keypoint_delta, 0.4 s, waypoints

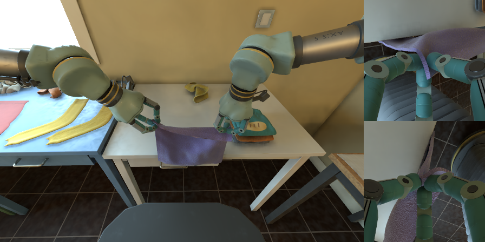R 147 338 342, 0 99 16, -17 16 -97, 3, tips 0 -12 145, 7 4 144, -7 4 143. L -89 311 343, 49 82 29, 71 -57 41, 3, tips 0 11 145, 7 -5 145, -8 -5 145. Base. Head 0 41. Camera 1305, 0 66 75, 100 0 0

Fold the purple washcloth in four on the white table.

R496505537500503485501500494t500510495i489494494m510494494 L498504536493507497499501500t500495498i493504496m508505495 B500500500 E500500
